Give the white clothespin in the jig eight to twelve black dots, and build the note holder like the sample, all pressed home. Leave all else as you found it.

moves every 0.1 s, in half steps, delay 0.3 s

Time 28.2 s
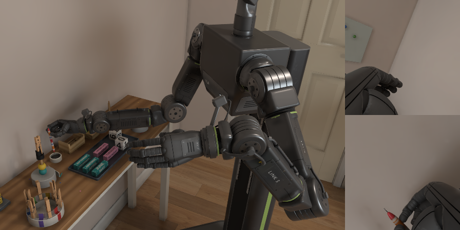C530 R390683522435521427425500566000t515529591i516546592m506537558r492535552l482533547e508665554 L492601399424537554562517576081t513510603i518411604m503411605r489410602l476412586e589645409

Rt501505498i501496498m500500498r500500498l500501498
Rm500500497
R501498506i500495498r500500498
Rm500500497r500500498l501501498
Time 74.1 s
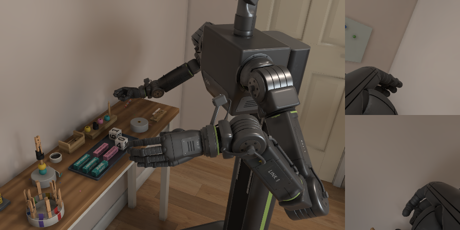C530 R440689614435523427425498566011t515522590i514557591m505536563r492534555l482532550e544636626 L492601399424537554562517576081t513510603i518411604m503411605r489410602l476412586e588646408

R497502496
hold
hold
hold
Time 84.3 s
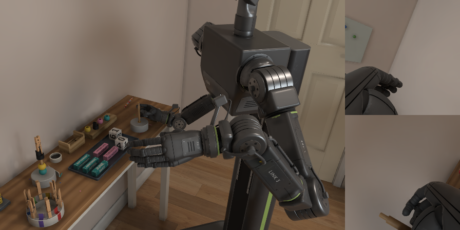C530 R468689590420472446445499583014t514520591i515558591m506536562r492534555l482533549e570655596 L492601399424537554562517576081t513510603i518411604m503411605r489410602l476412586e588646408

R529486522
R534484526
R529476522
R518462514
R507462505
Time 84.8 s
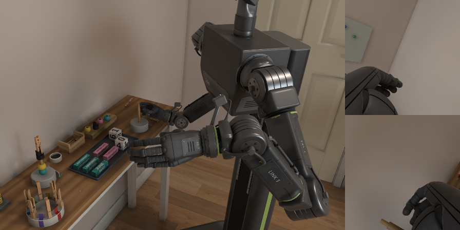C530 R472687593420473446445499583015t514520591i514559591m506536562r492534556l482533550e572653597 L492601399424537554562517576081t513510603i518411604m503411605r489410602l476412586e588646408

R502474502
hold
hold
hold
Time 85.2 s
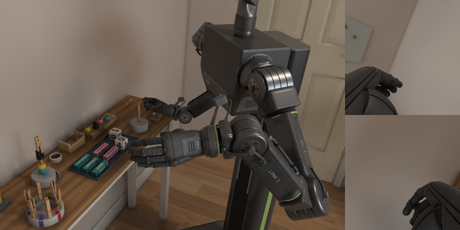C530 R475682595420473446445499583015t514520591i514559591m506536562r492534556l482533550e576648599 L492601399424537554562517576081t513510603i518411604m503411605r489410602l476412586e588646408

Ri500501501
Rt511506502i499508504m499501505r500499501
Rt531521500i500526507m498510528r499500515l500499505
Rt540536490i503546499m497547543r497519538l497506524
Rt530547478i507547489m499583522r494562539l489536536
Rt504548471i507533484m500580493r494584510l483564518
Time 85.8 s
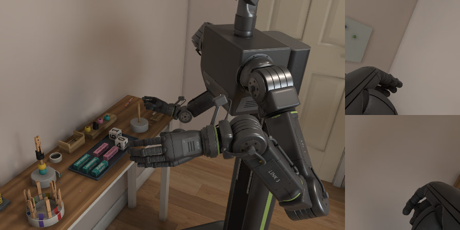C530 R475681595420472446445499583015t514520591i514559592m506536562r492534556l482533550e577648599 L492601399424537554562517576081t513510603i518411604m503411605r489410602l476412586e588646408

Rt491534478i505512491r496566487l488562496
Rt490517489i503506494l496535485
Rt494506496m500504496r500509492l501508494
Rt497502499r500503497l500503496
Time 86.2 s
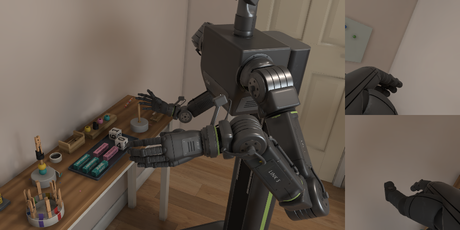C530 R475681595420472446445499583031t558569574i520614587m503613599r486590601l469566588e577648599 L492601399424537554562517576081t513510603i518411604m503411605r489410602l476412586e588646408

R498500500508498499500t498501500m500501499l500503497
R494500499520496495500
R492502497531496492500
R490502497539494488500
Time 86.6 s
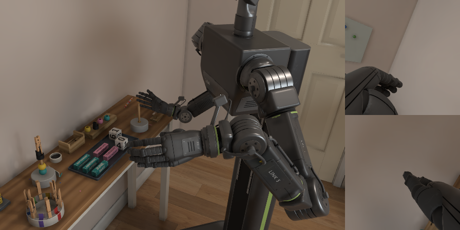C530 R475681595420472446445499583025t548587562i522620582m503628586r485622582l467601574e577648599 L492601399424537554562517576081t513510603i518411604m503411605r489410602l476412586e588646408

R488502498545494488500
R487502496547492487500
R487502496547492489500t501500500
R487500494547492489500
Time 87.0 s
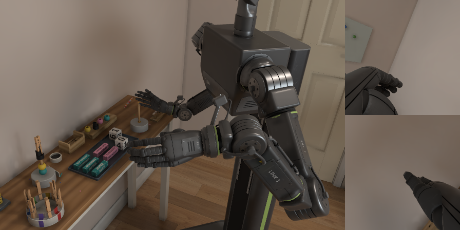C530 R473682594421485441442489581025t547587563i522620581m503629586r485622582l466603572e577646601 L492601399424537554562517576081t513510603i518411604m503411605r489410602l476412586e588646408

R489502493547492487500t499500500
R487500494545494488500t498501500
R487502494545494488500t497501500
R487502494547492487500t496502500
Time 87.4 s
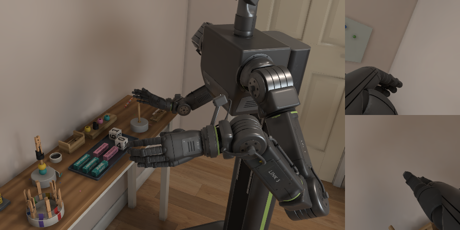C530 R471683593423508436437471572025t548587563i522620581m503629586r485622582l466603572e577644604 L492601399424537554562517576081t513510603i518411604m503411605r489410602l476412586e588646408

R489502493547492487500t499500500
R489502491547492487500t501500500
R487500492545492490500t504499500
R487500492545492490500
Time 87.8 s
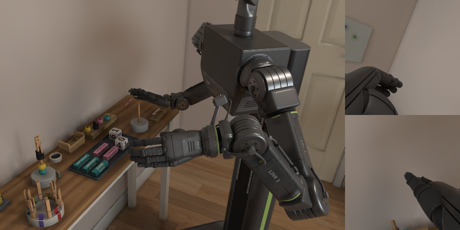C530 R469684592427528438432460562024t545588563i522620581m503629586r485622582l466603572e578642606 L492601399424537554562517576081t513510603i518411604m503411605r489410602l476412586e588646408

R487502492545494490500t501500500
R487502492547494487500t499500500
R486502490547494487500
R486502490547492487500t500500499
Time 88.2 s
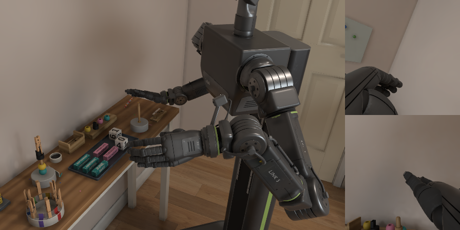C530 R467685590434553447425450543025t548587563i522620581m503629586r485622582l466603572e578640607 L492601399424537554562517576081t513510603i518411604m503411605r489410602l476412586e588646408

R486502490545492488500t499501500
R486504490545492490500t498501500
R486504490545492490500
R486506490547492489500t500500501
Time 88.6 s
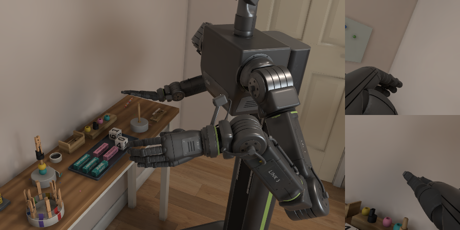C530 R465686589440571462420446526025t548587562i522620581m503629586r485622582l466603572e578641607 L492601399424537554562517576081t513510603i518411604m503411605r489410602l476412586e588646408

R488514490547494487500t501500500
R488522490543494488500
R493528493529496492500t499500500
R495530497
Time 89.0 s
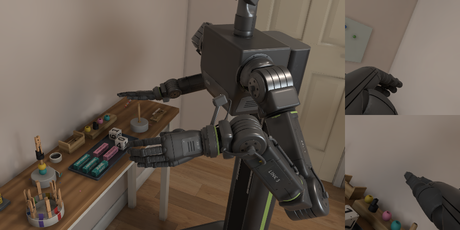C530 R463687588447583481415448507024t546587562i522620581m503629586r485622582l466603572e575642607 L492601399424537554562517576081t513510603i518411604m503411605r489410602l476412586e588646408

R500524500
Rt501500500
hold
hold
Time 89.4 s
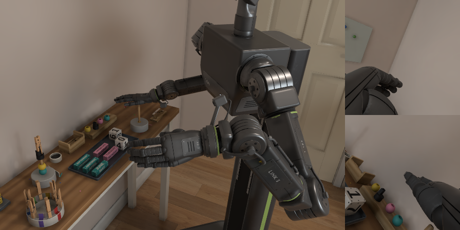C530 R461692587453588497412453495024t546587563i522620581m503629586r485622582l466603572e573646606 L492601399424537554562517576081t513510603i518411604m503411605r489410602l476412586e588646408

R500512500
R500524500
R502528502
R505526503
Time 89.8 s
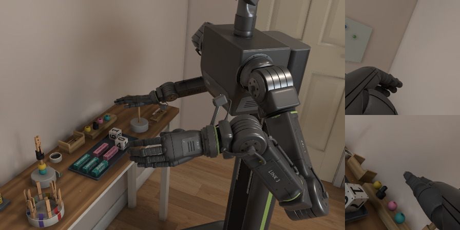C530 R461693587453588497412453494025t547587563i522620581m503629586r485622582l466603572e572646605 L492601399424537554562517576081t513510603i518411604m503411605r489410602l476412586e588646408

R503524504
R503530504
R501534504
R501536504
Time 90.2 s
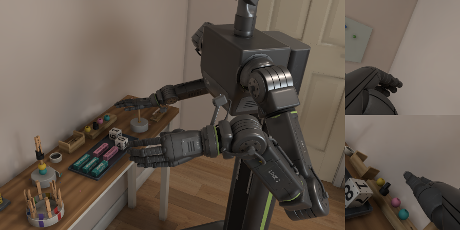C530 R461697587453588497412453494025t547587562i522620581m503629586r485622582l466603572e572648604 L492601399424537554562517576081t513510603i518411604m503411605r489410602l476412586e588646408

R501538504
R499536504
R499534504
hold
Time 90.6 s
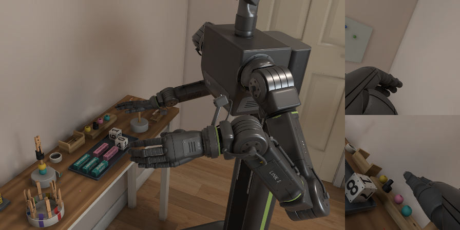C530 R462700587453588497412453494025t547587562i522620581m503629586r485622582l466603572e572649603 L492601398424537554562517576081t513510603i518411604m503411605r489410602l476412586e588646408

hold
R497532505498500502500
hold
hold
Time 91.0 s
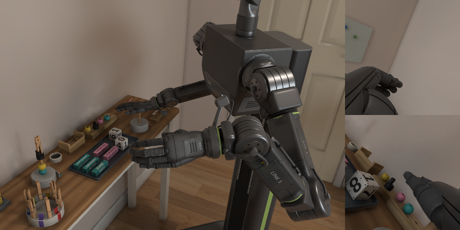C530 R462701587454589497411454494025t547587562i522620581m503629586r485622582l466603572e571649604 L493601398424537554562517576081t513510603i518411604m503411605r489410602l476412586e588646408

hold
R495530507
R495532507
hold
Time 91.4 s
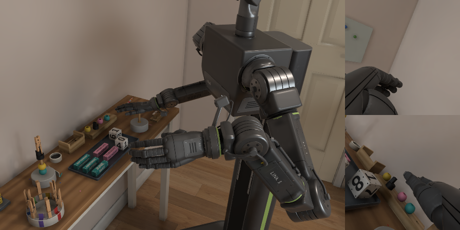C530 R462702587455589498411455493025t547587562i522620581m503629586r485622582l466603572e571649603 L493601398424537554562517576081t513510603i518411604m503411605r489410602l476412586e588646408

R497532506
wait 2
R495518507
R495502507
R495488507
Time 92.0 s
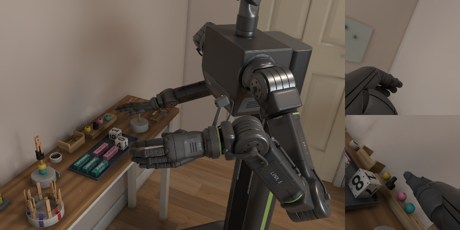C530 R462702587455589499411455493025t547587562i522620581m503629586r485622582l466603572e571649603 L493601398424537554562517576081t513510603i518411604m503411605r489410602l476412586e588645408

R497474505
R498458502
R505448503e507472523
R520452513494500499500e517456532
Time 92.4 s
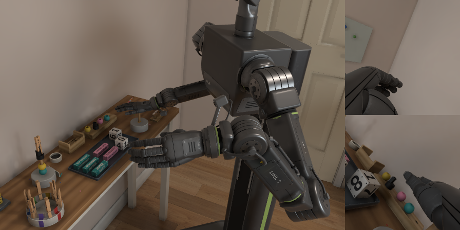C530 R462701587455589499411455493025t547587562i522620581m503629586r485622582l466603572e571649603 L492601399424537554562517576081t513510603i518411604m503411605r489410602l476412586e588646408

R540462527489502495500e529440536
R554470537487502494500
R556476539485502492500
R538482527
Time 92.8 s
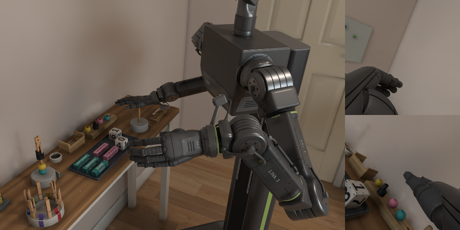C530 R463693588454589496412454494025t547587562i522620581m503629586r485622582l466603572e573644607 L492601399424537554563517576081t513510603i518411604m503411605r489410602l476412586e588645408

hold
R505498505
hold
hold
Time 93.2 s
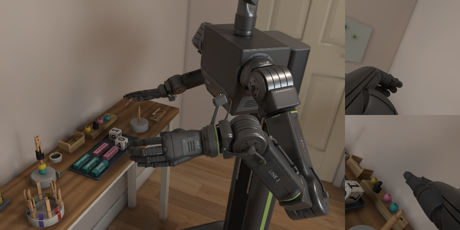C530 R472689594457590490410457499025t547587562i522620581m503629586r485622582l466603572e579633613 L492601399424537554562517576081t513510603i518411604m503411605r489410602l476412586e588645408

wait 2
Rt502499501i500499502
Rt515484509i499492508m501495505r501493507l500499501
Rt517460525i498482516m501483513r502458519l502483512
Rt499437536i498476518m502470517r505423502l510447512
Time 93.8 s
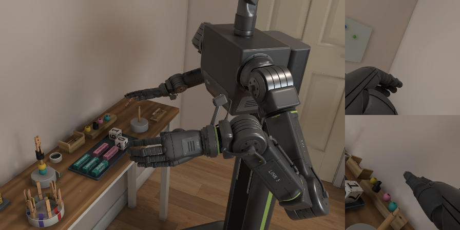C530 R472688594458590489410457499025t547587562i522620581m503629586r485622582l466603572e579632613 L492601399424537554562517576081t513510603i518411604m503411605r489410602l476412586e588645408

Rt464425533i498478514m501469513r506425468l515434486
Rt451439517m501478506r504458459l511453467
R500500500t465463503i500493503m500490502l509484468
Ri500497501l504499486
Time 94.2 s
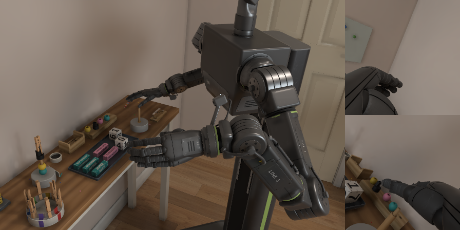C530 R472688594458590489410457499044t564551586i521604597m505611599r487576601l471580586e579632613 L492601399424537554562517576081t513510603i518411604m503411605r489410602l476412586e588645408

Rt492494498r500499495l501500495
R497500505496498501500t495508500i500495501m500494500r500500495
R491502511486496500500t496511501i500489501m500488500
R484504518476492499500t499513501i500486501m500488500
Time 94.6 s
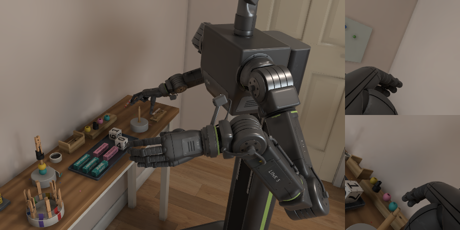C530 R472688594458590489410457499080t518491604i520589604m505590605r491534560l482533552e579632613 L492601399424537554562517576081t513510603i518411604m503411605r489410602l476412586e588645408

R477506525465488499500t500513500i500488500m500488500
R470504530459488498500t500512500i500489500m500488500
R465504535458488492500t500511500i500489500m500488500e422462559
R456504532460488485500t500504500i500498500m500498500e412466553
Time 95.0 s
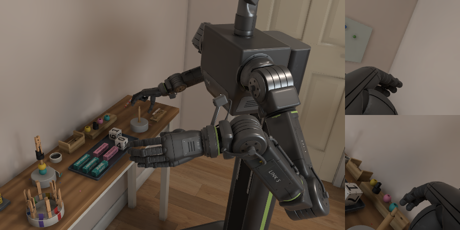C530 R471688595458589485410457500069t513499604i520580605m505581605r491534555l482533550e577629617 L492601399424537554562517576081t513510603i518411604m503411605r489410602l476412586e588645408

R447506528464486477500t501521496i499490499m500491498r500500498l500500499e394464551
R428506520466490471500t500502500i500497500m500496500r500500501l500499500e368460549
R405506513469494466500t501510498i500492499m500493499r500501500e346460540
R388504506473502465500t499493501i501501500m500500501r500500501e340466523
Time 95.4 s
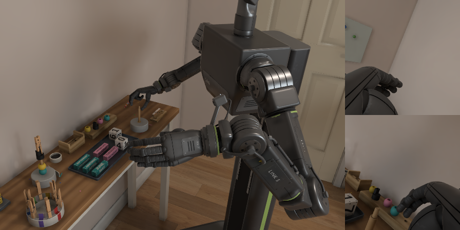C530 R465689600463583458408460503040t513513605i520566606m505567605r491534555l482533550e563622628 L492601399424537554563517576081t513510603i518411604m503411605r489410602l476412586e588645408

R385502502477512465500e352462509
R395506497483520468500e366470495
R410514492488522469500e385480486
R432520491493518477500t500499500e415496482
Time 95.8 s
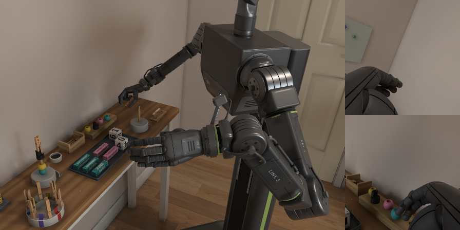C530 R451691603480578440402479505025t513523603i520560605m505561604r492534555l482532550e539616636 L492601399424537554562517576081t513510603i518411604m503411605r489410602l476412586e588646408

R460522491496512488500e451510485
R485520492e482514490
Re493514495
R503506495
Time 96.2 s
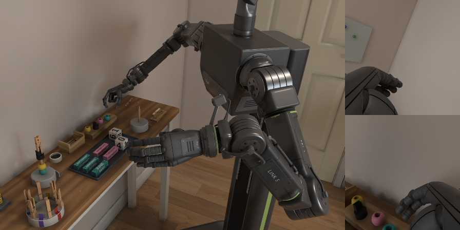C530 R434693602487574434401498517033t512517604i520562605m505562605r492534556l482532550e517612635 L492601399424537554562517576081t513510603i518411604m503411605r489410602l476412586e588645408

hold
hold
hold
R502498500
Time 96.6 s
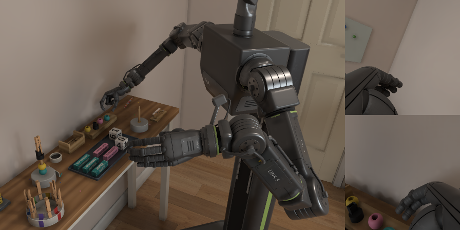C530 R432695601487574434402500519033t512517604i520562605m505562605r492534556l482532550e515614634 L492601399424537554563517576081t513510603i518411604m503411605r489410602l476412586e588645408

hold
R504496499
hold
hold
hold
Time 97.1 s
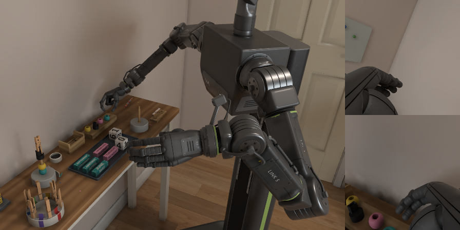C530 R432696600487574434402500519033t512517604i520562605m505562605r492534556l482532550e515614634 L492601399424537554562517576081t513510603i518411604m503411605r489410602l476412586e588645408

R501506496
R501514492500500498500
R498526488
R498532484
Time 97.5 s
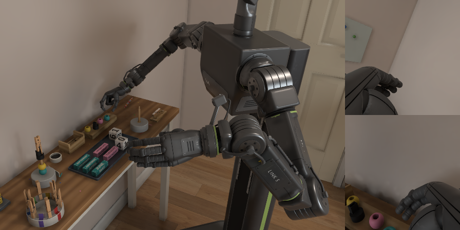C530 R433695600487574434402500519033t512517604i520562605m505562605r492534556l482532550e515614634 L492601399424537554563517576081t513510603i518411604m503411605r489410602l476412586e588645408

R498532484
R500528484
R500522488
R501514490
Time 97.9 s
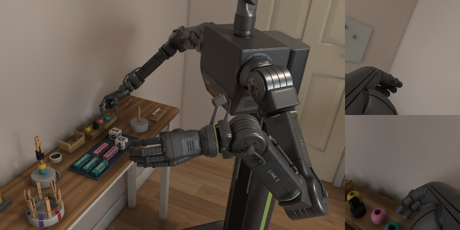C530 R432700598487574434402501519033t512516604i520562605m505562605r492534556l482532550e514618632 L492601399424537554563517576081t513510603i518411604m503411605r489410602l476412586e588645408

hold
R502502498
hold
Rm500501500
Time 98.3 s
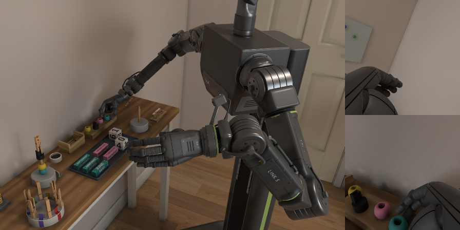C530 R432704596487574434402501519033t512516604i520562605m505562605r492534556l482532550e514622631 L492601399424537554563517576081t513510603i518411604m503411605r489410602l476412586e588645408

hold
Rt500502500i500498500m500498500
Rt500505500i500496500m500496500
Ri500496500
Rt500504500i500496500m500496500
Rt501505499
Rt502518495i499491498m499491497r500500498l501501498
Rt502522493i498490497m499489496
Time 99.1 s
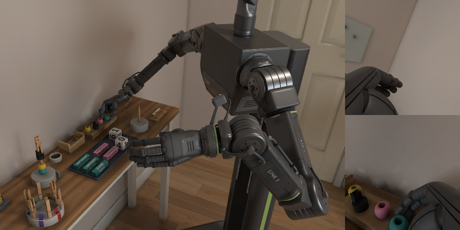C530 R432704596487574434402500519026t512520604i520559605m506560605r492534556l482532550e514622630 L492601399424537554562517576081t513510603i518411604m503411605r489410602l476412586e588645408

Rt501514496i499492498m499491497r500500497l501500498
R502496500t501514496i499491498m500490497l500500498
R502484502t501513496i499492498m500491497r500500498
R502468502t500510497i499495498m500494498r500500498l500500498
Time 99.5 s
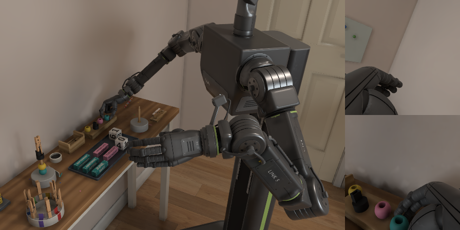C530 R432704596487574434402500519019t513525604i520556605m505558605r492534554l482533549e514622630 L492601399424537554562517576081t513510603i518411604m503411605r489410602l476412586e588645408

R502450502t500507498i499497499m500496499r500500498
R504440499502502500500t500504499i500499500m500497500r500500498l501501498
R518442496510506499500t500504499r500501498
R535450491520512497500m500497499l500501499
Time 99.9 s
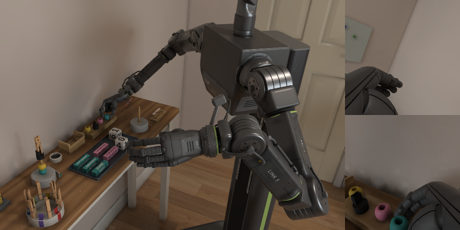C530 R432702596487574434402501519019t513524604i520555605m505557605r492534552l482533546e514620631 L492601399424537554563517576081t513510603i518411604m503411605r489410602l476412586e588645408

R553452489530520496500t500503499
R565448489531524494500m500498499r500501500e582482521
R580436493516520496500t500502500i499499500l500500501e619508514
R592432495494512497500t500505499i499498499m500497499e655536498
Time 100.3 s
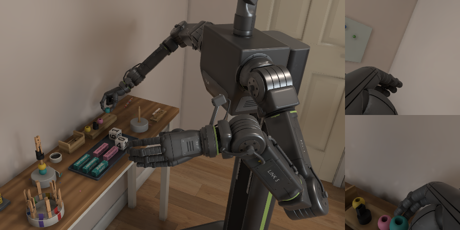C530 R434693596486578439403500523020t512524604i520556605m505558606r492534549l482534545e517612635 L491601399424537554563517576081t513510603i518411604m503411605r489410602l476412586e588645408

R603444498473502498500t500508498i499497499m500496498l500500499e675556479
R607458497464492501500t500507498r500501499e668560460
R610470495471480508500t501508498i500497499m500495498e654552446
R604478491486472514500t501510498i500495499m500494499r499501498l500501499e633544439
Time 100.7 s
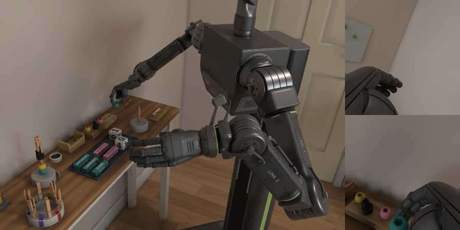C530 R446683594482585450406501535021t512523604i520556605m505557605r492535549l482534545e536612637 L491601399424537554563517576081t513510603i518411604m503411605r489410602l476412586e588645408

R573494490496476513500t501512497m500493498e590538449
R537510493t501513497i499495499e545536463
R512516496t501510497m500494498
R500512500498498500500t500504499i500498500m500497499
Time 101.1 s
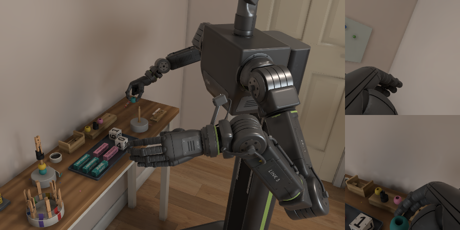C530 R465677593485576436403503526020t512524604i520555605m505557605r492536548l482535544e564621629 L492601399424537554563517576081t513510603i518411604m503411605r489410602l476412586e588645408

Rt500503500i500499500r500499501l501499501
Rr500499502l501499502
Rt500503500m500498500
Ri499500500r500499502l500499502
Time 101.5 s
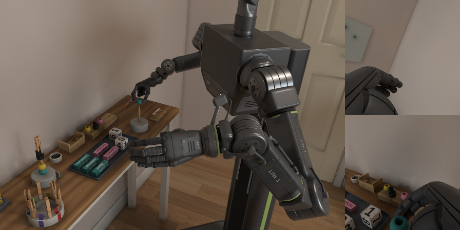C530 R470678591487575435402500520020t512524604i520555605m506557605r491536547l482535543e570626624 L492601399424537554562517576081t513510603i518411604m503411605r489410602l476412586e588645408

Rt501502499r500499502l500499502
Rr500499502
R498500500r500500502l501500502
Rt500501500i501500500m500499500
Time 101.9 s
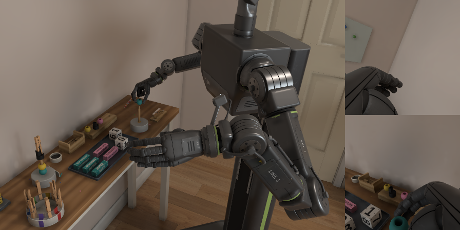C530 R470678592487575435402500519021t512523605i520555605m506557605r491535550l482534545e569626624 L492601399424537554562517576081t513510603i518411604m503411605r489410602l476412586e588645408

Rm500499499r500500502
Rt499502500l500500501
hold
hold
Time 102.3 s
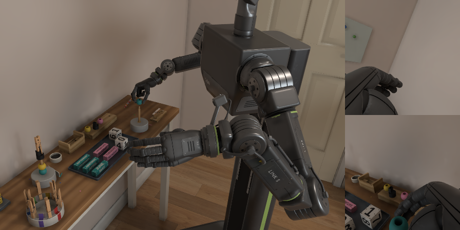C530 R470678592487575435402500519022t513522604i520556605m506557606r491534552l482533547e569626624 L492601399424537554562517576081t513510603i518411604m503411605r489410602l476412586e588646408

R500506500t500501500e503510494
R500514500e504522485
R500524500e507538475
R502534500e507548467
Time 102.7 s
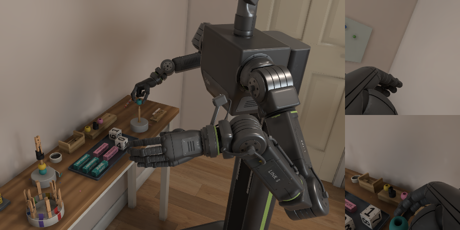C530 R469678592487575435402500520022t512522605i520556605m506558605r491534554l482533548e569626624 L492601399424537554562517576081t513510603i518411604m503411605r489410602l476412586e588645408

R502542500e507556461
R502550500t501502500e504558455
R500558500e500560454
R500564500r500500501e494550458
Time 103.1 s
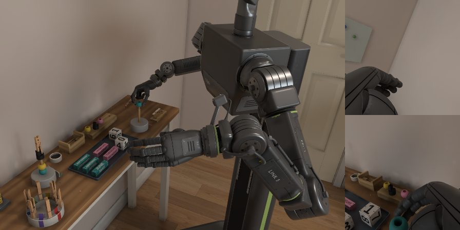C530 R469682591487575435402500520022t512522605i520556605m506557605r491534554l482533548e570631620 L492601399424537554562517576081t513510603i518411604m503411605r489410602l476412586e588645408

R500568500e490540469
R500564500
R500548500m500499500
R500530500
